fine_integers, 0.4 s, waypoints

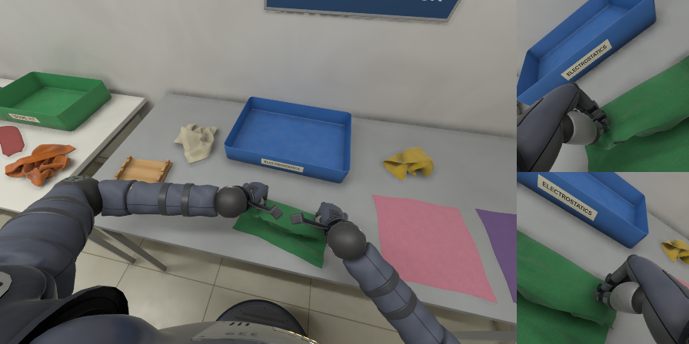R 417 -116 38, 5 11 -99, 98 -18 3, 0, tips 13 47 124, 21 51 126, 3 46 125, -12 47 122, -28 49 110. L 447 58 37, 0 -12 -99, -98 19 -2, 0, tips 13 -46 123, 17 -54 126, 4 -50 125, -12 -47 122, -27 -49 110. Base. Head 10 52. Camera 125 13 641, 60 11 -79, 17 -98 0
41667,-11619,3753,-23651,-19726,-1709,0,1328,4695,12429,2109,5103,12585,289,4638,12518,-1247,4724,12151,-2772,4865,10952,44666,5808,3657,19448,-23599,1425,0,1297,-4638,12277,1689,-5359,12610,417,-5025,12472,-1243,-4678,12177,-2738,-4868,10952,0,0,0,1753,9092

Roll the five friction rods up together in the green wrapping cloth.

38082,-10947,4062,-23884,-19981,-2158,0,1528,4295,12429,2109,5003,12485,389,5038,12518,-1247,5124,12151,-2772,5265,10952,41530,6479,4016,19598,-23812,1996,0,1804,-6943,11150,1988,-3538,11870,452,-4386,12135,-1243,-4677,12077,-2737,-4868,10852,13,0,0,1768,9088
